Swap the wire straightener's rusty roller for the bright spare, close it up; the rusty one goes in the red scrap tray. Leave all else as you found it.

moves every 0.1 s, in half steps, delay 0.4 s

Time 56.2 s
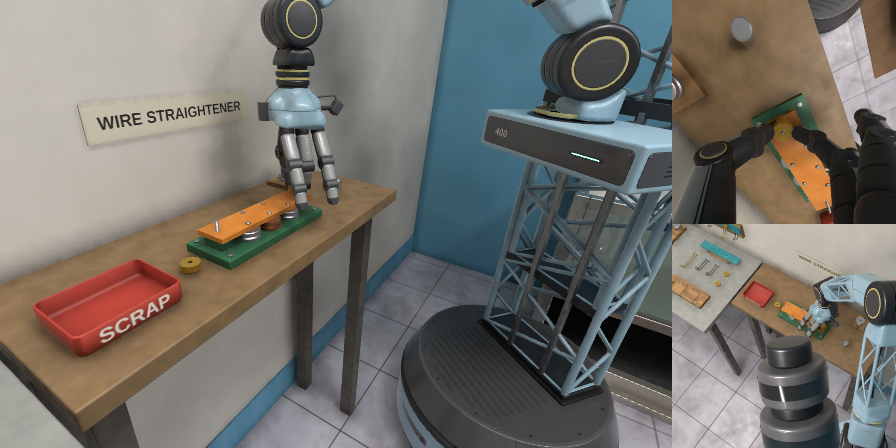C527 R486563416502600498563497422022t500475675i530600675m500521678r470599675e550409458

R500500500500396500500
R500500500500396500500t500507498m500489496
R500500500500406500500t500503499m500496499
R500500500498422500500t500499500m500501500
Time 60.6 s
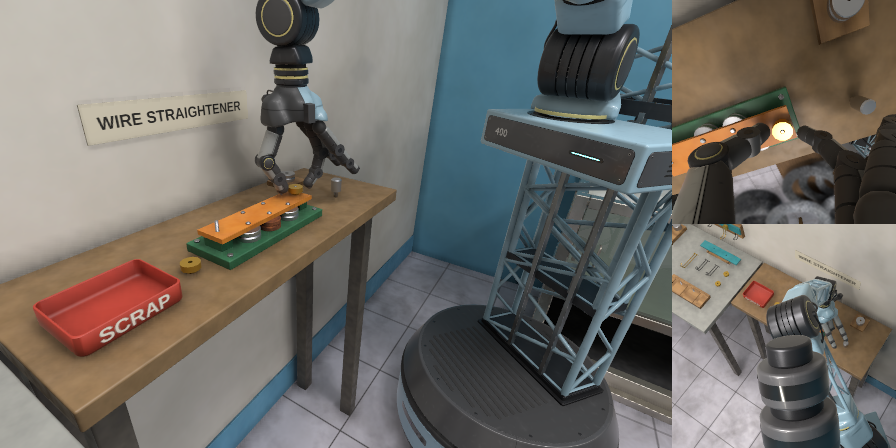C527 R486563416503600501591497542036t500469676i530624658m500528678r470622660e563413389

R500502502500530500500t500505500m500495500
Rt500501500
R500500500t500503499i500501499m500495498r500503497
R500500500500496500500t500506498i500498502m500489496r500499500
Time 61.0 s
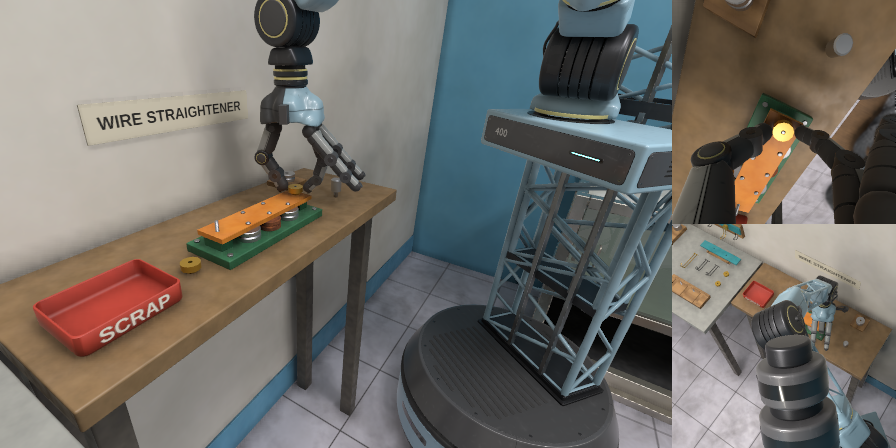C527 R486563416503600499597496476027t500473676i530623659m500523678r470621660e563418381

R500500500500474500500t500509497i500494505m500485494r500496504
R500500500500446500500i500491507r500494505
R500500500500418500500t500509497i500491507m500485495r500494504
R500500500500404500500i500494505r500494504
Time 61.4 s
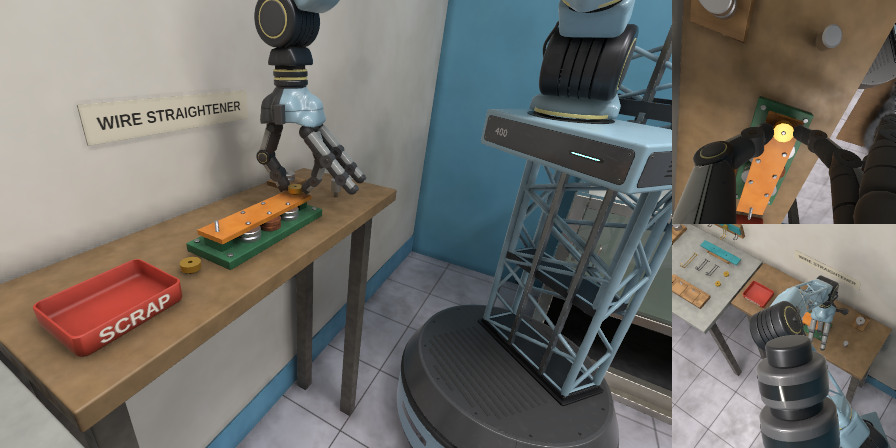C527 R486563416503600499597496474024t500474676i530622660m500522678r470619662e563419380

R500498500500396500500i500497502r500495504
R500500500500396500500r500493504
R500500500498394498500t500509497i500497502r500493504
R500500500498394498500
